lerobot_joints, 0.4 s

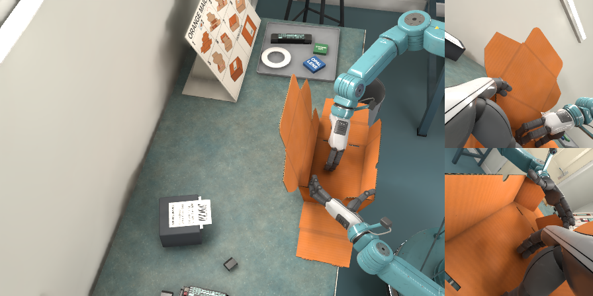R joints 92 36 -92 96 96 -46 -41, 531 -63 817, 17 2 -99, -1 100 2, 77, tips 14 0 124, 21 93 125, 4 92 125. L joints 14 24 -11 113 90 -38 24, 492 80 897, -2 -100 -7, -100 2 -9, 96, tips 19 33 110, 21 -127 110, 4 -127 111. Torso joints 204. Base. Camera 577 889 2114, 18 -57 -80, -97 -23 -5
{"right_j1.pos": 91.6, "right_j2.pos": 36.3, "right_j3.pos": -91.8, "right_j4.pos": 95.6, "right_j5.pos": 96.2, "right_j6.pos": -46.1, "right_j7.pos": -41.2, "right_grip.pos": 80, "right_thumb_x.pos": 13.6, "right_thumb_y.pos": 0.3, "right_thumb_z.pos": 124.3, "right_index_x.pos": 20.6, "right_index_y.pos": 92.5, "right_index_z.pos": 125.2, "right_middle_x.pos": 3.7, "right_middle_y.pos": 92.1, "right_middle_z.pos": 125.4, "left_j1.pos": 14.0, "left_j2.pos": 24.2, "left_j3.pos": -11.1, "left_j4.pos": 113.4, "left_j5.pos": 90.4, "left_j6.pos": -38.2, "left_j7.pos": 23.9, "left_grip.pos": 100, "left_thumb_x.pos": 19.2, "left_thumb_y.pos": 33.5, "left_thumb_z.pos": 109.5, "left_index_x.pos": 21.1, "left_index_y.pos": -126.6, "left_index_z.pos": 109.7, "left_middle_x.pos": 4.1, "left_middle_y.pos": -127.2, "left_middle_z.pos": 110.9, "t1.pos": 204.4, "forward.pos": 0.0, "left.pos": 0.0, "turn_left.pos": 0.0}

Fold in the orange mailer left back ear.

{"right_j1.pos": 89.6, "right_j2.pos": 36.6, "right_j3.pos": -91.5, "right_j4.pos": 94.4, "right_j5.pos": 97.6, "right_j6.pos": -45.0, "right_j7.pos": -44.1, "right_grip.pos": 78, "right_thumb_x.pos": 14.8, "right_thumb_y.pos": 2.2, "right_thumb_z.pos": 124.8, "right_index_x.pos": 21.2, "right_index_y.pos": 92.0, "right_index_z.pos": 125.4, "right_middle_x.pos": 3.7, "right_middle_y.pos": 92.4, "right_middle_z.pos": 125.4, "left_j1.pos": 14.6, "left_j2.pos": 23.8, "left_j3.pos": -11.4, "left_j4.pos": 112.5, "left_j5.pos": 90.6, "left_j6.pos": -38.3, "left_j7.pos": 23.3, "left_grip.pos": 100, "left_thumb_x.pos": 16.5, "left_thumb_y.pos": 5.0, "left_thumb_z.pos": 123.4, "left_index_x.pos": 20.9, "left_index_y.pos": -108.4, "left_index_z.pos": 118.3, "left_middle_x.pos": 4.4, "left_middle_y.pos": -116.6, "left_middle_z.pos": 115.0, "t1.pos": 203.4, "forward.pos": 0.1, "left.pos": 0.1, "turn_left.pos": 0.0}
